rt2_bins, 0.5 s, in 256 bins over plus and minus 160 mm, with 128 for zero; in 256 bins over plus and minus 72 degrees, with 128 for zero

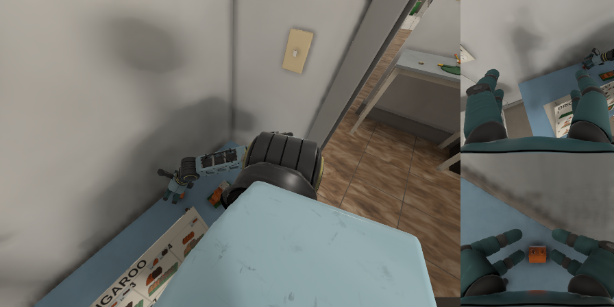R 455 -300 40, 51 13 -85, 25 -97 0, 37, tips 19 -27 111, 19 27 111, -19 27 112, -19 -27 112. L 422 237 438, 63 -52 -58, -63 -78 1, 112, tips 19 66 131, 19 -66 131, -19 -66 131, -19 66 131. Base. Head -67 50. Camera 82 -71 713, 25 -59 -76, -92 -39 0

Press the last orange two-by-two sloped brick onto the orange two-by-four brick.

0 127 128 113 128 128 128 170 128 128 128 128 128 128 128 128 128 128 128 128 128 128 128 128 128 128 0 128 128 128 128 128 128 128 128 128 128 128 128 128 128 128 128 128
